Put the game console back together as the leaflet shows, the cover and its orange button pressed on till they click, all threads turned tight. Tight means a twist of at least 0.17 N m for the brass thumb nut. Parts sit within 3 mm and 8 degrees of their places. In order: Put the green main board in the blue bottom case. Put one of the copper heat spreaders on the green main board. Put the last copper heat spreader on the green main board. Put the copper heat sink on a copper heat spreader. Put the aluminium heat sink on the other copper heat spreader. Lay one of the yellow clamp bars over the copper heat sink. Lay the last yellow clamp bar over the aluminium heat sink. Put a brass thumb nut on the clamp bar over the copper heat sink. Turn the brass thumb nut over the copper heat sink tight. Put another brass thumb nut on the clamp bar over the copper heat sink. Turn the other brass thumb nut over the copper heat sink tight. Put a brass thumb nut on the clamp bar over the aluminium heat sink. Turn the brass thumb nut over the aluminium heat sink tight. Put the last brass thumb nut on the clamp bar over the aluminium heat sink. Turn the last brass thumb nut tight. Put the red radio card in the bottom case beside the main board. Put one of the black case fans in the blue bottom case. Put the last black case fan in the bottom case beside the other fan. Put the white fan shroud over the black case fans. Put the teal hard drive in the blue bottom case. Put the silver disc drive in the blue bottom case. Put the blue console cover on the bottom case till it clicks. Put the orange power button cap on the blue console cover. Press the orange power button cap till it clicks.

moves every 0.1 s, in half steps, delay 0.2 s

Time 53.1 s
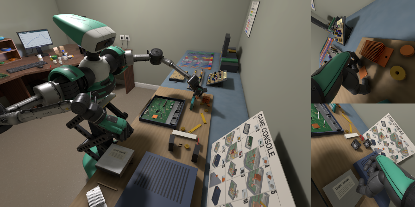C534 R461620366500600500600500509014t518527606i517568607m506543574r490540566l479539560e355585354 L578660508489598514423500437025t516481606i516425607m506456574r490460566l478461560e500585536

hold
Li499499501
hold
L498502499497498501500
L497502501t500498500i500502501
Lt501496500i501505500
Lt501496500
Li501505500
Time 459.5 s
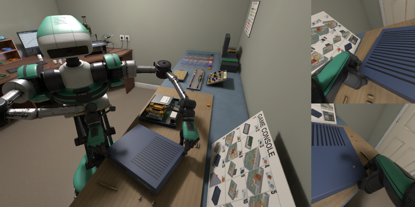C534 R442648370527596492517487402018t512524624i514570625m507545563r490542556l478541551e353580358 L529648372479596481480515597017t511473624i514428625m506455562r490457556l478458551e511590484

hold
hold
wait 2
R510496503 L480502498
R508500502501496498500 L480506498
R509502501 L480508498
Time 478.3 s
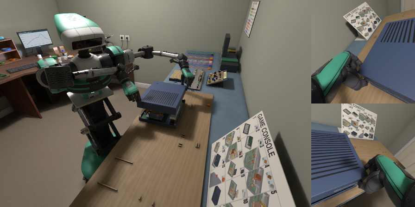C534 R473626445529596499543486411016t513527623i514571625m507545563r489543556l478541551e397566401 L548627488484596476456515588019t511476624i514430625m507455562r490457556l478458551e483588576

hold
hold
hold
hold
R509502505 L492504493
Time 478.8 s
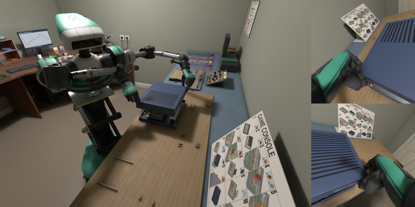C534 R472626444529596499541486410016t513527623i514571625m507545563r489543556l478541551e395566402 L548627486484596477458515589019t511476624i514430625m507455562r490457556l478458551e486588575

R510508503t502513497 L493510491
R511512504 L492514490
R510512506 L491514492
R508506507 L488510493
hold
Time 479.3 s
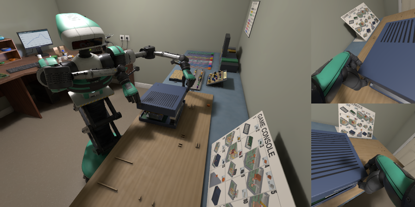C534 R473628444529596498541486410016t512527623i514571625m507545563r489543556l478541551e396567402 L549629486484596477457515589019t511476624i514430625m507455562r490457556l478458551e486588575

hold
L488498493
R508498507
R510502506 L490502497
R510510506504494498500 L488508500502500501500t508483496
R512518503504492498500 L485512503503498499500
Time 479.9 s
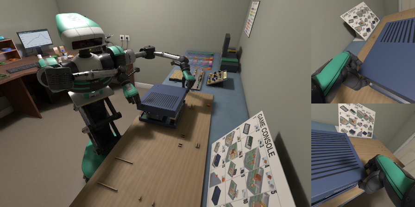C534 R473629444529596498541486410016t512527623i514571625m507545563r489543556l478541551e396567403 L549630486484596477457515589019t511476624i514430625m507455562r490457556l478458551e486588575

R511524497505490496500 L483514501503496499500
R510526499 L483522497
R508526502 L487528495502500501500
R508524507e507508504 L490528494
R508522507501496498500e505504503 L488524493
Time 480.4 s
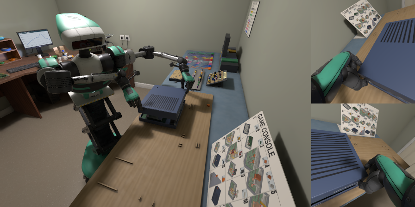C534 R474635442529596502544488411016t511527623i514571625m507545563r489543556l478541551e395571401 L548634488486597478454513588019t511476624i514430625m507455562r490457556l478458551e484588576

R507514509 L488518493
R507510509 L488512493
R508504507 L489506491
hold
hold
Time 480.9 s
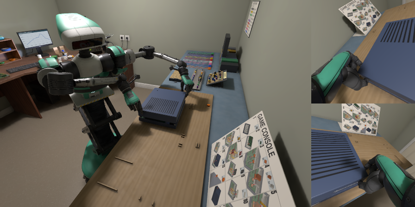C534 R474640443529596502544488411016t511527623i514571625m507545563r489543556l478541551e396573401 L549640488486597479454513588019t511476624i514430625m507455562r490457556l478458551e484588576

Rt504513497
hold
R507500509 L488506493
R507504509 L488512493
R507508509 L488514493
R508506507 L488512493
R508504507
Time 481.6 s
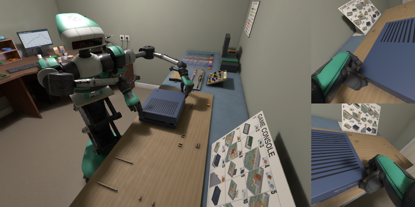C534 R474642443529596502544488411016t512527623i514571625m507545563r489543556l478541551e397573401 L549641488486597479454513588019t511476624i514430625m507455562r490457556l478458551e484588576

L487502490
hold
hold
R505498508 L488502493
R507500509 L488504493
R507502509 L489506491
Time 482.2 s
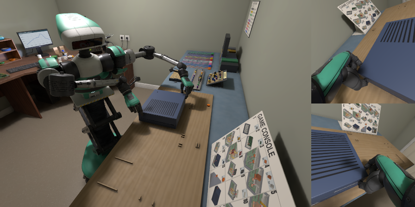C534 R474643442529596502544488411016t512527623i514571625m507545563r489543556l478541551e397574401 L549643488486597479454513588019t511476624i514430625m507455562r490457556l478458551e485588576

R508504507 L487506490
R508508507 L487508490
R508510507 L488510493
R508512507 L489512491
R508512507 L487514490500504504500
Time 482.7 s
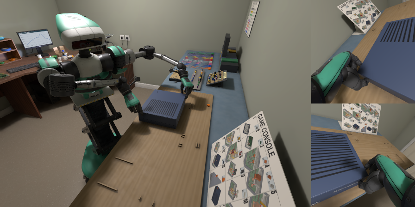C534 R474644443530595502544488411016t512527623i514571625m507545563r489543556l478541551e397575401 L549644488487597478454513588019t511476624i514430625m507455562r490457556l478458551e485588576

R508514507 L487516490t505483496
R508516507 L487518490
R508516507 L487516490
hold
hold
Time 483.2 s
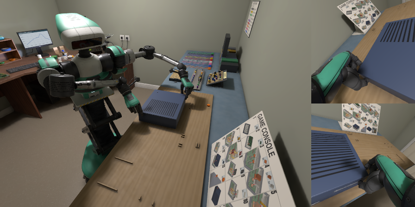C534 R474644443531595502544487411016t512528623i514571625m507545563r489543556l478541551e397575401 L549644488486596478454514588018t511476624i514430625m507455562r490457556l478458551e485588575

R504514505t502506499i501491499 L492514493t503492499i502508499
R499512502t501500500i500500501 L498512496t500500501i500500501
R497510498t500499500i500501500 L501510498t500501500i500499500
R495502497t500498500 L503506502t500501500
R495492497 L502496504500500500500
R497480498 L501484503
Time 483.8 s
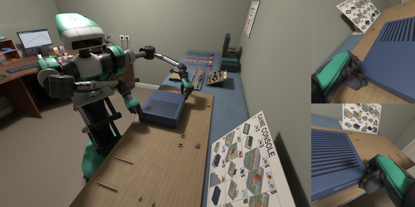C534 R474646443530595503545488412016t512528623i514573625m507545563r489543556l478541551e397576401 L549645488485596478455513588020t510477624i514429626m507455562r490457556l478458551e486588575

R498458499t501496501i500499500m500499505r500498503l500499504e491470499 L500458500t502501500m500501504r500501502l500501501
R498440496t502496501i501499500m500498507r500499503l500499503 L503440499t503501500i500499500m500501506r500500504l501502505
R486450485499498502500t502496501m500498508r500498506l501498505 L519452495501498498500t504501500m500500506r500501504l500501504
R473472468500494504500m499500506r500500504l501500503 L536482491504496498500i501499500m500500506l500501502
R462486450500490504500r500500504l500500503 L553498485506494497500m500500502r500503504l500500502
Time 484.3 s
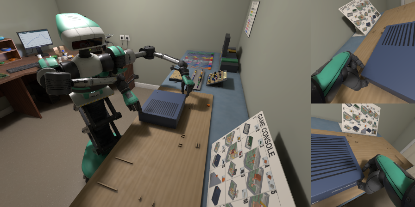C534 R473640442530595503545488412018t513525624i514572625m507544566r490542558l478541553e394571400 L549640488485596478455513588021t511478624i514429625m507456565r490457557l478459552e485588575

R455490439500488504500t501499500l500500503e422486454 L562500481509492496500m500500502r500502504
R444490430500486507500m500500501r500500502l500500502e406488454 L562500481509492496500m500501503r500501505
R437488421499482509500e389490456 L558500485508494495500r500500502l500500502
R433486416498480511500r500499501l501500501e380490464 L548498489505496496500r500500502
R432490418498478511500m500500501e375498472 L537500492
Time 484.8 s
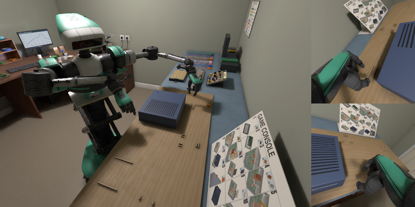C534 R462633429526597505553490416021t515522624i515572625m506544573r490541564l478540558e377567390 L563636485488598483450509586022t514478624i515428625m507456572r490460564l478460556e493587566

R432486418497478510500r500499501e371504482 L524498495l501500501
R428488421497476510500e373510495 Ll501501502
R426488424496476511500 L500500500l501500501
R421488430496476511500 Ll500501501
R418488435496476511500
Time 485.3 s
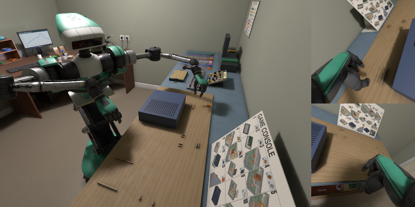C534 R445630407516598507570493429021t515522624i515572625m506543574r490540566l479540559e344567383 L572636483490598485449508586021t514478624i515428625m507457574r490460566l479460559e497587559

R413488439496476511500
R410488444494478510500
R406488451495478509500
R404488455495480509500
R404488455495482509500
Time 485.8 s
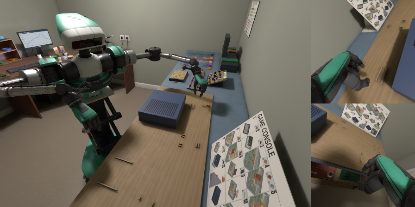C534 R425627392507600505582497443021t515522624i515572625m506543574r490540566l479540559e313576390 L571636483490598485449508586021t514478624i515428625m507457574r490460566l478461560e497587559

R408488455496486507500
R412490457497488505500
R423490461e459540550
R433492468e469536540
R448492474e484528528
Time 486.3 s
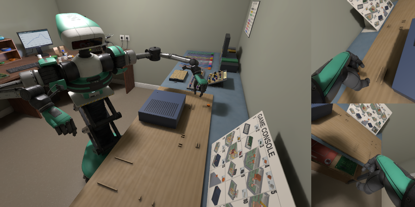C534 R398624378501600501591500458021t515522624i515572625m506543574r490540566l479540559e293588405 L571636483490598485449508586021t514478624i515428625m507457574r490460566l478461560e497587559

R460496481
R478498490
R490500497
hold
hold
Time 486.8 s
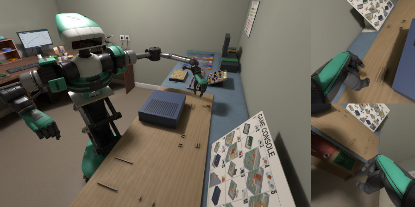C534 R386622372500600501591500458021t515522624i515572625m506543574r490540566l479540559e287595412 L571636483490598485449508586021t514478624i515428625m507457574r490460566l478461560e497587559

hold
hold
hold
L501500498
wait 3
Lt501501501i500498501
Lt500508502i499490502
Lt500520502i499479501
Lt500528499i500474498
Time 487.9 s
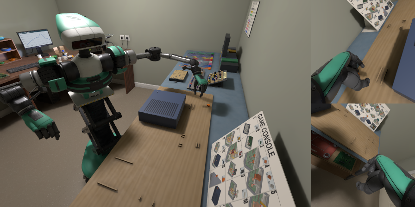C534 R385622372500600501591501458021t515522624i515572625m506543574r490540566l479540559e287595412 L572636483490598485449508586022t515479624i515427625m507457574r490460566l478461560e497587558

Lt501524497i501479497
hold
hold
hold
hold
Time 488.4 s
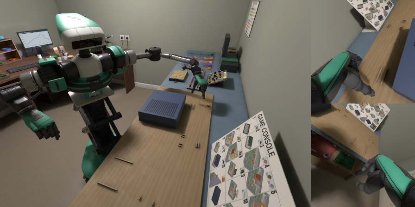C534 R385622372500600501591501458021t515522624i515572625m506543574r490540566l479540559e287595412 L572636483490598485449508586069t515510624i515395624m507457574r490460566l478461560e497587558

L505502499501498498500t500491501i500505501
L510506499t500485501i500511501
L513508498504496498500t500486499i500512501
L515508497t500489493i500512494
L518510497504496498500t500489486i500513487
L521512496505496496500t500490485i500512484
